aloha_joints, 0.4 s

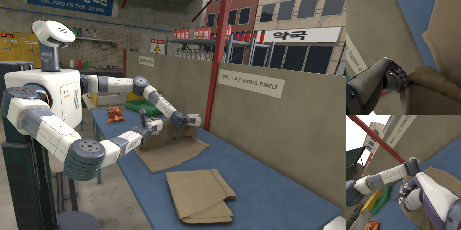R joints 70 29 -91 102 -101 -4 -100, 492 144 217, -35 93 -7, 94 35 0, 0, tips 15 33 123, 21 46 124, 5 47 125, -12 47 121, -27 49 109. L joints 91 24 -122 64 -156 75 -144, 757 367 143, 12 95 -29, -99 12 1, 0, tips 16 -40 124, 21 -53 125, 4 -53 125, -12 -47 121, -28 -49 109. Torso joints 665. Base. Camera 601 -886 580, 1 95 -30, 100 2 8
[1.583, 0.426, -2.124, 1.115, -2.730, 1.310, -2.521, 0.00, 0.016, -0.040, 0.124, 0.021, -0.053, 0.125, 0.004, -0.053, 0.125, -0.012, -0.047, 0.121, -0.028, -0.049, 0.109, 1.222, 0.515, -1.589, 1.783, -1.771, -0.066, -1.749, 0.00, 0.015, 0.033, 0.123, 0.021, 0.046, 0.124, 0.005, 0.047, 0.125, -0.012, 0.047, 0.121, -0.027, 0.049, 0.109, 0.665, 0.000, 0.000, 0.000]

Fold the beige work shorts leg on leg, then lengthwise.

[1.541, 0.364, -2.128, 1.032, -2.738, 1.298, -2.514, 0.00, 0.020, -0.075, 0.105, 0.019, -0.032, 0.115, 0.005, -0.044, 0.120, -0.012, -0.047, 0.121, -0.028, -0.049, 0.109, 1.399, 0.532, -1.881, 1.715, -1.919, -0.329, -1.477, 0.00, 0.019, 0.065, 0.108, 0.019, 0.027, 0.114, 0.005, 0.036, 0.119, -0.012, 0.048, 0.121, -0.027, 0.049, 0.109, 0.664, 0.000, 0.000, 0.000]
